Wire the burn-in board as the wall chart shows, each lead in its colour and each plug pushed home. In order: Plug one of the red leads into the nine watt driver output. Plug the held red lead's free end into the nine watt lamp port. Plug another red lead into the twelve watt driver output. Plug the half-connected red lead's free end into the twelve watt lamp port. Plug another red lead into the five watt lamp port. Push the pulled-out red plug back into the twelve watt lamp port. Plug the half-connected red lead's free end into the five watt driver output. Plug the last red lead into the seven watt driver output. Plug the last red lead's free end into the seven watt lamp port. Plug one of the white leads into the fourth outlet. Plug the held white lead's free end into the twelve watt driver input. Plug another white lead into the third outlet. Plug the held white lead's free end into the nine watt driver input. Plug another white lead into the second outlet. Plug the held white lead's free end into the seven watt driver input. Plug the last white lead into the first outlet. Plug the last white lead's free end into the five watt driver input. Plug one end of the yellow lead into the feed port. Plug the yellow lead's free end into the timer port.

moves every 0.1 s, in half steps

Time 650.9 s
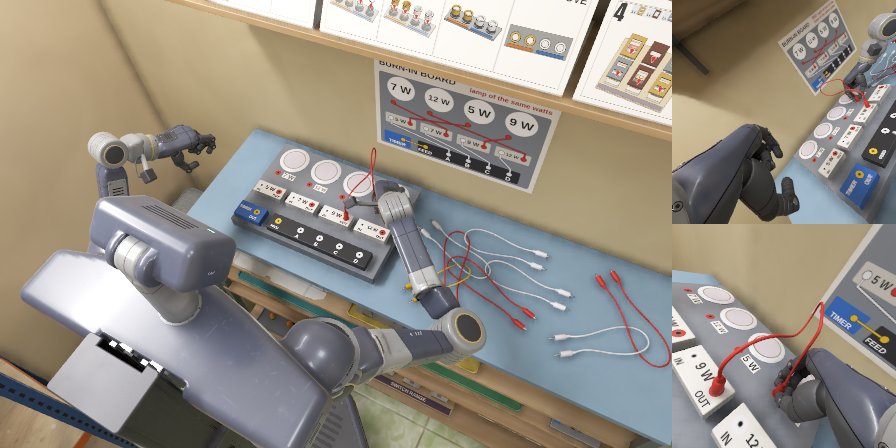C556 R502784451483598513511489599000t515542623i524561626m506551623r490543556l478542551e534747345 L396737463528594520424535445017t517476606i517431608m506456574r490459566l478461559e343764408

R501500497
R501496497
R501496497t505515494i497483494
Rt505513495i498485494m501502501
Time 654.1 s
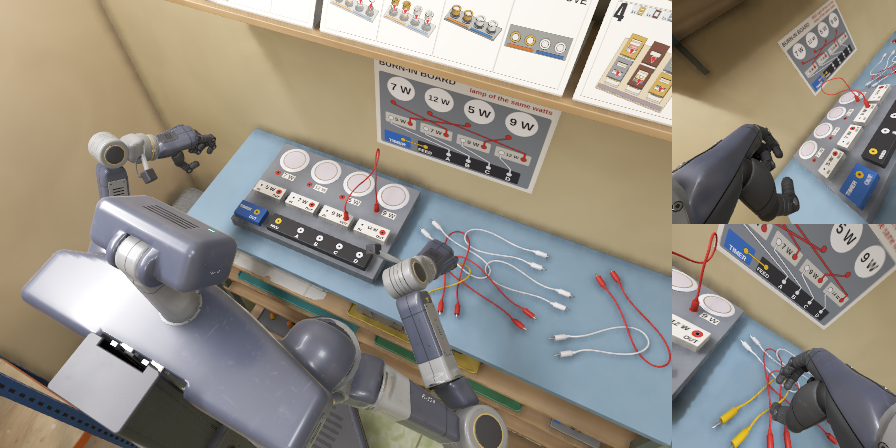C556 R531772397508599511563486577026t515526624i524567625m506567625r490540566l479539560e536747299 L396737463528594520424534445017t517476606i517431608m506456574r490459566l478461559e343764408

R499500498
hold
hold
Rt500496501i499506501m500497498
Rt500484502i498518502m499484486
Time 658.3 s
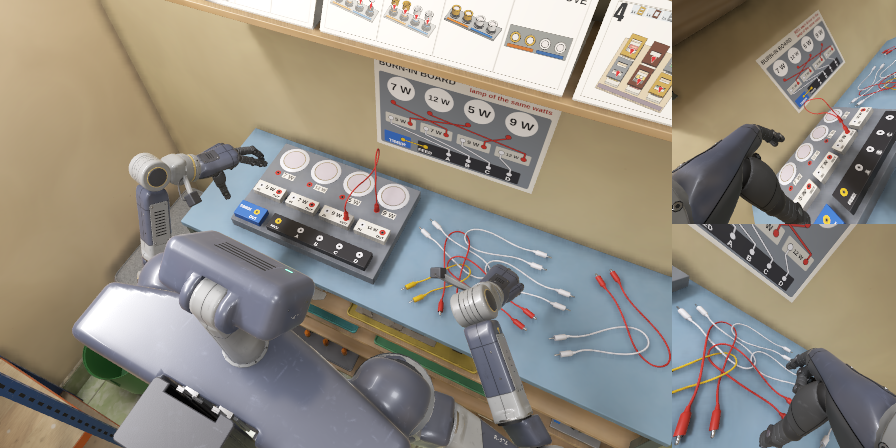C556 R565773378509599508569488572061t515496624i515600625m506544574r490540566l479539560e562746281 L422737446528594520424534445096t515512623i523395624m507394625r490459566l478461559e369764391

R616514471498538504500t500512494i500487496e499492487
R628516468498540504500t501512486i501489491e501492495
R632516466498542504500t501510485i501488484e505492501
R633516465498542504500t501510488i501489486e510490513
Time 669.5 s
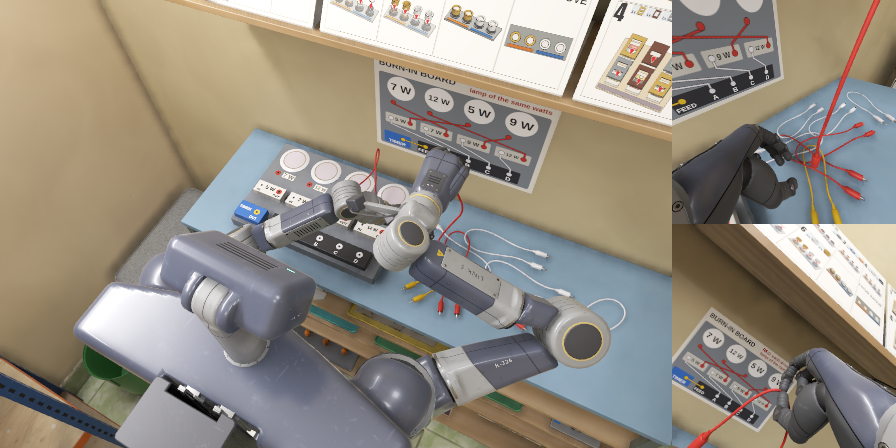C556 R531689402531577556538436567000t518537606i521550607m506545563r490543556l478542551e571697326 L525769412531587461422500437024t515473624i523434625m507433625r490460566l479461560e418760412

hold
hold
hold
hold
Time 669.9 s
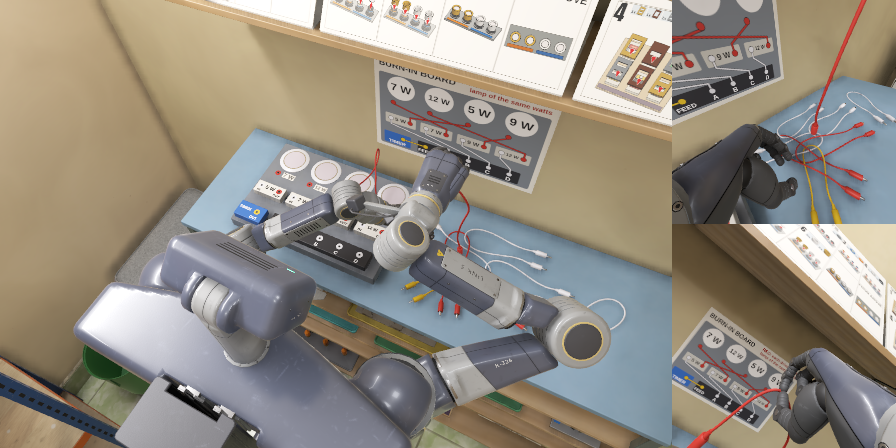C556 R531689402531577556538436567000t518537606i521550607m506545563r490543556l478542551e571697326 L525769412531587461422500437024t515473624i523434625m507433625r490460566l479461560e418760412

hold
hold
hold
hold
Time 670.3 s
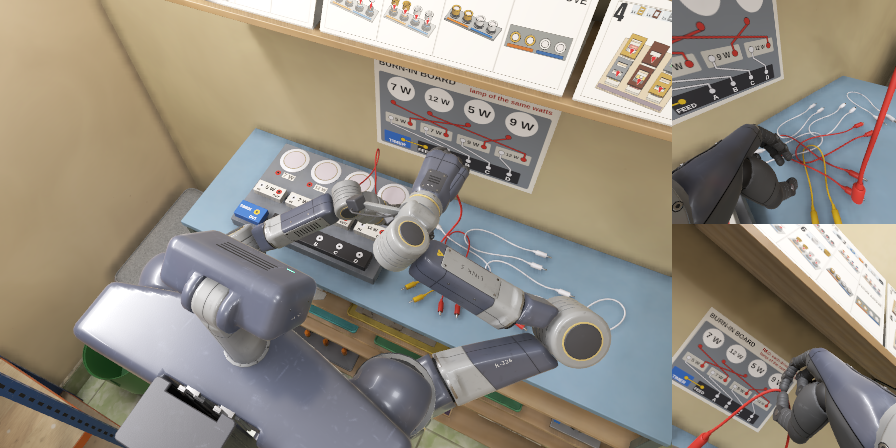C556 R531689402531577556538436567000t518537606i521550607m506545563r490543556l478542551e571697326 L525769412531587461422500437024t515473624i523434625m507433625r490460566l479461560e418760412

hold
hold
hold
hold
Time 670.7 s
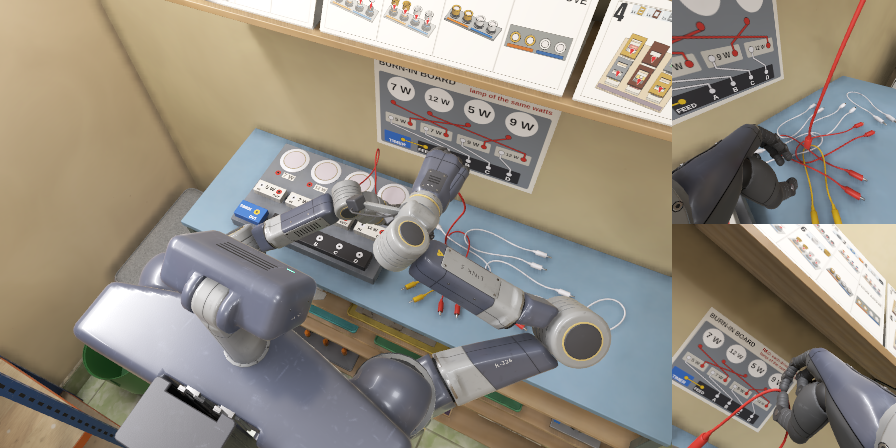C556 R531689402531577556538436567000t518537606i521550607m506545563r490543556l478542551e571697326 L525769412531587461422500437024t515473624i523434625m507433625r490460566l479461560e418760412

hold
hold
hold
hold
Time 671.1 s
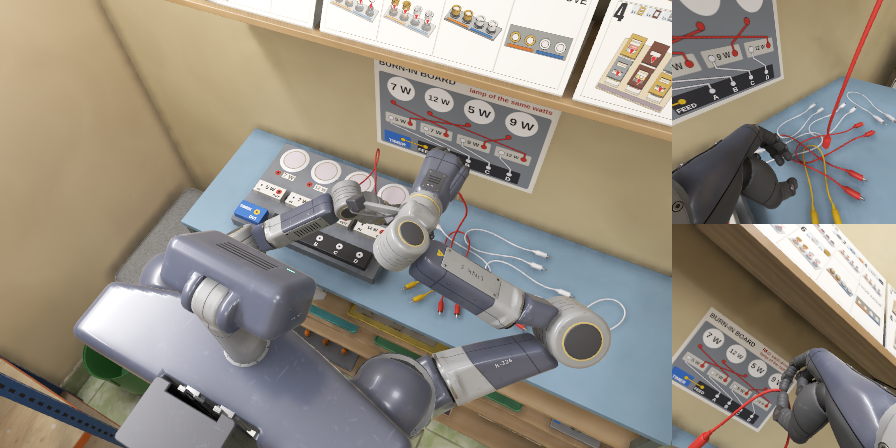C556 R531689402531577556538436567000t518537606i521550607m506545563r490543556l478542551e571697326 L525769412531587461422500437024t515473624i523434625m507433625r490460566l479461560e418760412

hold
hold
hold
hold
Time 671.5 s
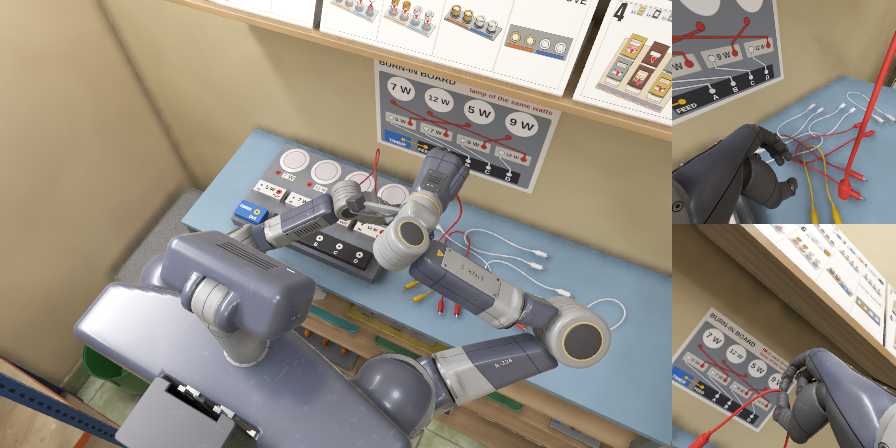C556 R531689402531577556538436567000t518537606i521550607m506545563r490543556l478542551e571697326 L525769412531587461422500437024t515473624i523434625m507433625r490460566l479461560e418760412

hold
hold
hold
hold
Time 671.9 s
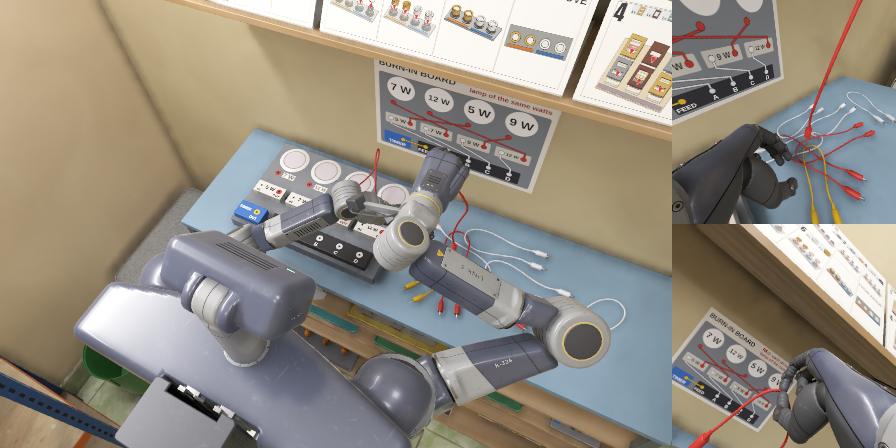C556 R531689402531577556538436567000t518537606i521550607m506545563r490543556l478542551e571697326 L525769412531587461422500437024t515473624i523434625m507433625r490460566l479461560e418760412

hold
hold
hold
hold
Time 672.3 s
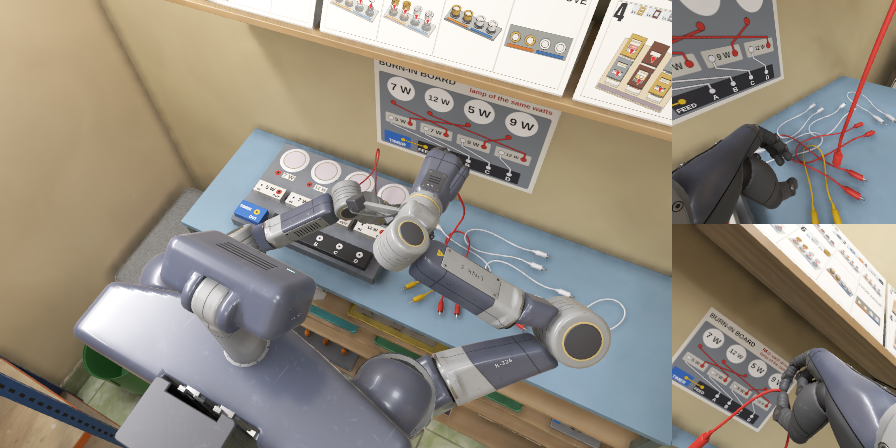C556 R531689402531577556538436567000t518537606i521550607m506545563r490543556l478542551e571697326 L525769412531587461422500437024t515473624i523434625m507433625r490460566l479461560e418760412

hold
hold
hold
hold
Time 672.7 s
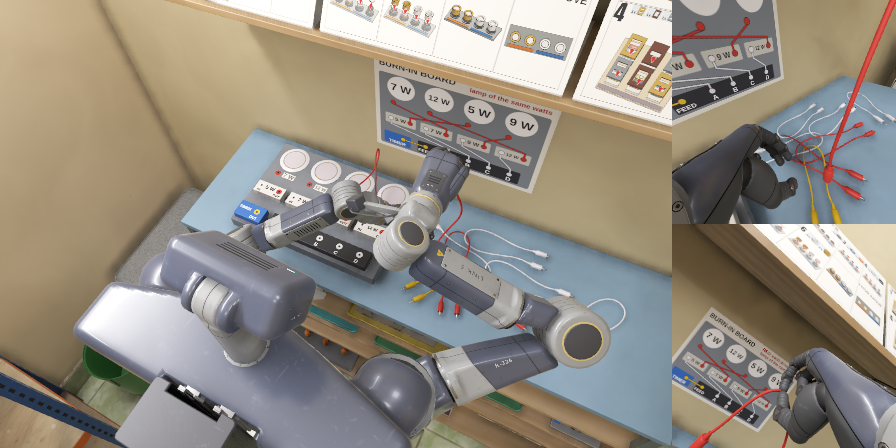C556 R531689402531577556538436567000t518537606i521550607m506545563r490543556l478542551e571697326 L525769412531587461422500437024t515473624i523434625m507433625r490460566l479461560e418760412

hold
hold
hold
hold
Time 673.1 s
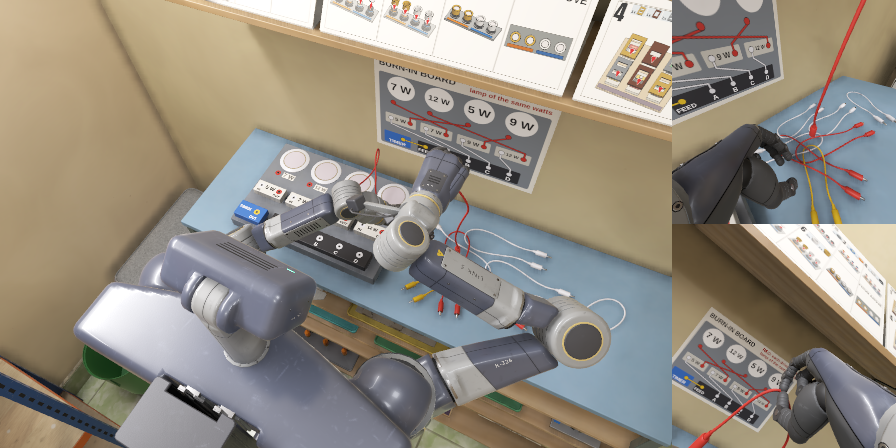C556 R531689402531577556538436567000t518537606i521550607m506545563r490543556l478542551e571697326 L525769412531587461422500437024t515473624i523434625m507433625r490460566l479461560e418760412

hold
hold
hold
hold
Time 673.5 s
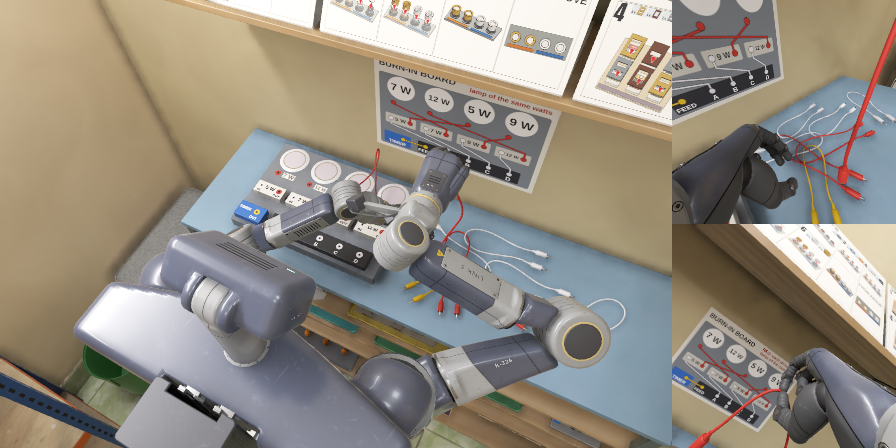C556 R531689402531577556538436567000t518537606i521550607m506545563r490543556l478542551e571697326 L525769412531587461422500437024t515473624i523434625m507433625r490460566l479461560e418760412

hold
hold
hold
hold
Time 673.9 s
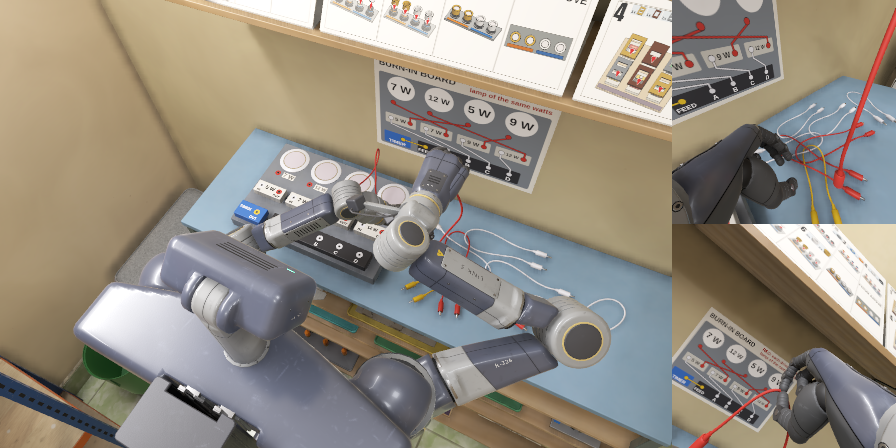C556 R531689402531577556538436567000t518537606i521550607m506545563r490543556l478542551e571697326 L525769412531587461422500437024t515473624i523434625m507433625r490460566l479461560e418760412

hold
hold
hold
hold
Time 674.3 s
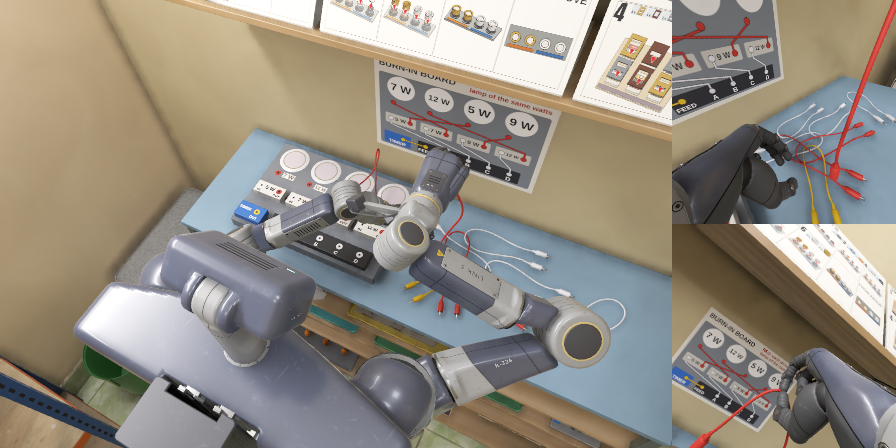C556 R531689402531577556538436567000t518537606i521550607m506545563r490543556l478542551e571697326 L525769412531587461422500437024t515473624i523434625m507433625r490460566l479461560e418760412

hold
hold
hold
hold
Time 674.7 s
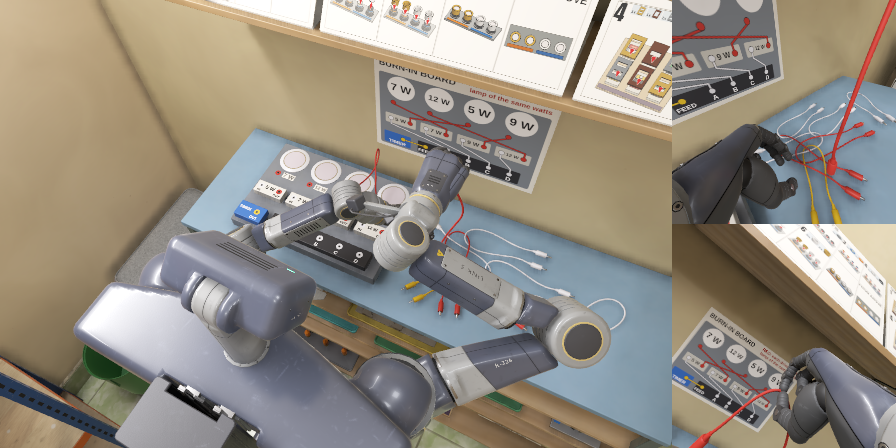C556 R531689402531577556538436567000t518537606i521550607m506545563r490543556l478542551e571697326 L525769412531587461422500437024t515473624i523434625m507433625r490460566l479461560e418760412

hold
hold
hold
hold
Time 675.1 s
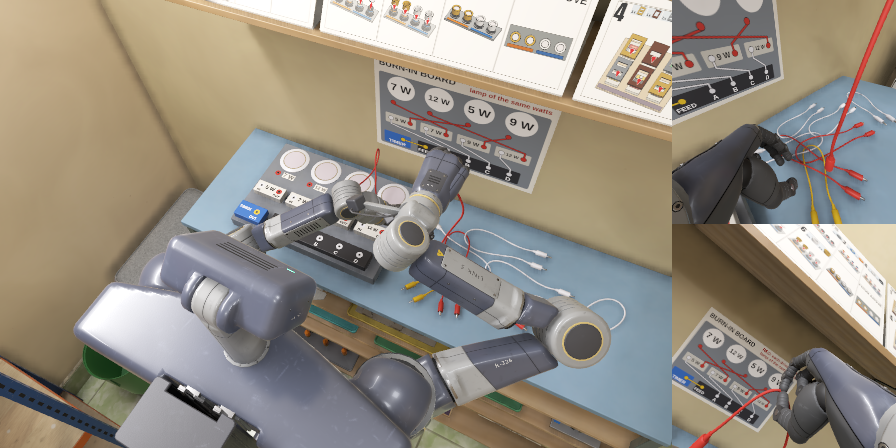C556 R531689402531577556538436567000t518537606i521550607m506545563r490543556l478542551e571697326 L525769412531587461422500437024t515473624i523434625m507433625r490460566l479461560e418760412

hold
hold
hold
hold
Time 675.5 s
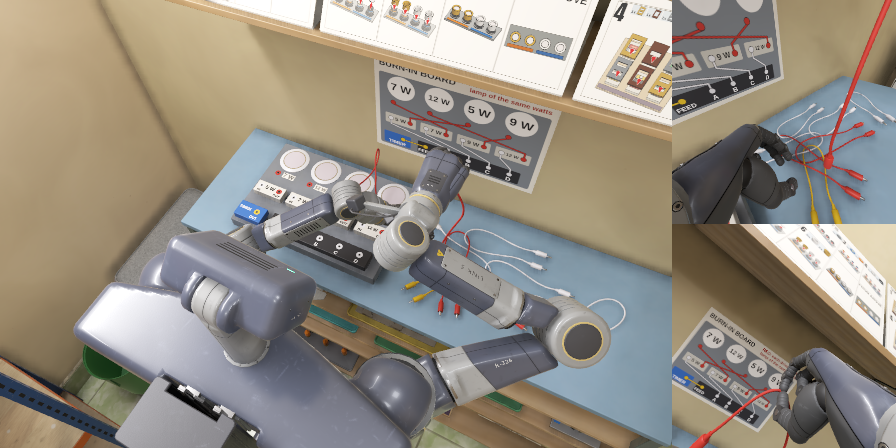C556 R531689402531577556538436567000t518537606i521550607m506545563r490543556l478542551e571697326 L525769412531587461422500437024t515473624i523434625m507433625r490460566l479461560e418760412

hold
hold
hold
hold
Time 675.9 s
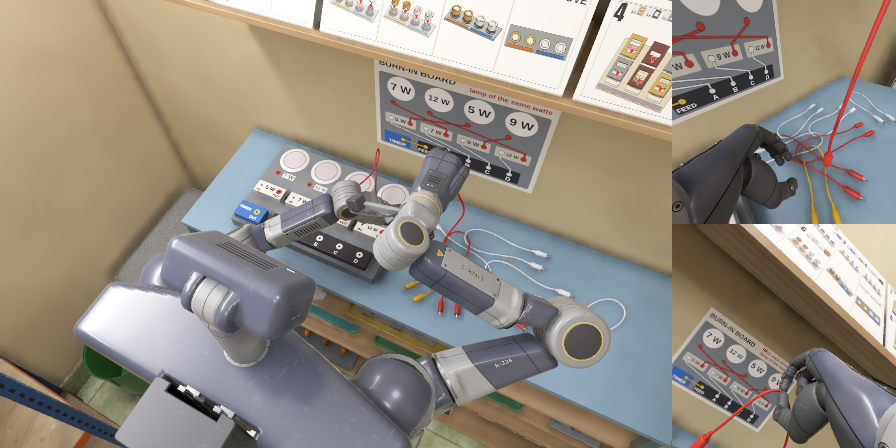C556 R531689402531577556538436567000t518537606i521550607m506545563r490543556l478542551e571697326 L525769412531587461422500437024t515473624i523434625m507433625r490460566l479461560e418760412

hold
hold
hold
hold
hold
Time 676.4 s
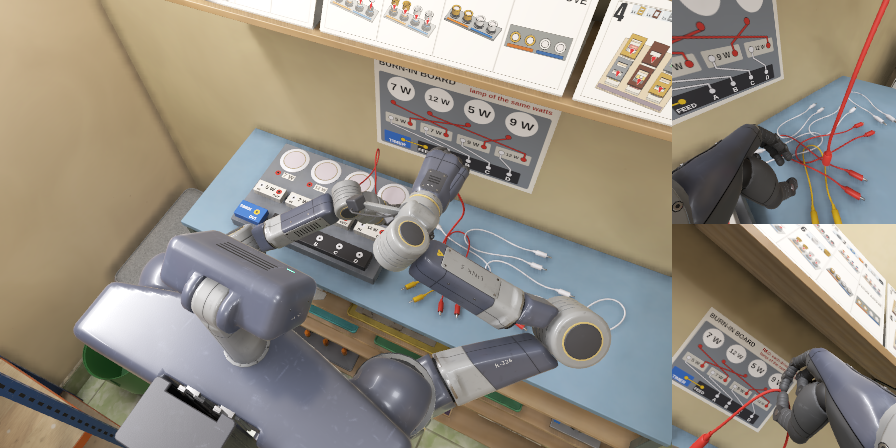C556 R531689402531577556538436567000t518537606i521550607m506545563r490543556l478542551e571697326 L525769412531587461422500437024t515473624i523434625m507433625r490460566l479461560e418760412

hold
L501496490498500501500
L506494480
L515492470496500500500
